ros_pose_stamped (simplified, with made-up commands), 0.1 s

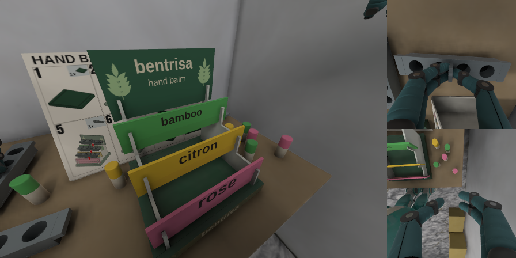R 269 -399 344, 0 -1 -100, 3 -100 1, 27, tips 0 -23 146, 12 22 147, -12 22 147. L 583 250 61, 0 -1 -100, 100 -5 0, 2, tips 0 9 145, 12 -11 146, -12 -11 146. Base. Head -30 33. Camera 186 -44 293, 72 -42 -55, -50 -87 0
right_pose: {position: {x: 0.2686, y: -0.3990, z: 0.3441}, orientation: {x: 1.000, y: 0.013, z: 0.000, w: 0.006}}
right_gripper: {position: 0.0272}
right_thumb: {thumb_x: 0.0000, thumb_y: -0.0227, thumb_z: 0.1455}
right_index: {index_x: 0.0115, index_y: 0.0216, index_z: 0.1469}
right_middle: {middle_x: -0.0115, middle_y: 0.0216, middle_z: 0.1469}
left_pose: {position: {x: 0.5833, y: 0.2504, z: 0.0613}, orientation: {x: 0.725, y: 0.689, z: -0.003, w: 0.002}}
left_gripper: {position: 0.0024}
left_thumb: {thumb_x: 0.0000, thumb_y: 0.0088, thumb_z: 0.1449}
left_index: {index_x: 0.0115, index_y: -0.0107, index_z: 0.1461}
left_middle: {middle_x: -0.0115, middle_y: -0.0107, middle_z: 0.1463}
base: {forward: 0.0000, left: 0.0000, turn_left: 0.000}
head: {pan: -0.522, tilt: 0.580}

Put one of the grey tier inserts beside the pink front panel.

right_pose: {position: {x: 0.2682, y: -0.3991, z: 0.3442}, orientation: {x: 1.000, y: 0.013, z: 0.000, w: 0.006}}
right_gripper: {position: 0.0273}
right_thumb: {thumb_x: 0.0000, thumb_y: -0.0233, thumb_z: 0.1455}
right_index: {index_x: 0.0115, index_y: 0.0217, index_z: 0.1468}
right_middle: {middle_x: -0.0115, middle_y: 0.0217, middle_z: 0.1468}
left_pose: {position: {x: 0.5777, y: 0.2586, z: 0.1007}, orientation: {x: 0.730, y: 0.683, z: -0.003, w: 0.003}}
left_gripper: {position: 0.0000}
left_thumb: {thumb_x: 0.0000, thumb_y: -0.0110, thumb_z: 0.1339}
left_index: {index_x: 0.0115, index_y: 0.0039, index_z: 0.1396}
left_middle: {middle_x: -0.0115, middle_y: 0.0040, middle_z: 0.1393}
base: {forward: -0.0001, left: 0.0000, turn_left: 0.000}
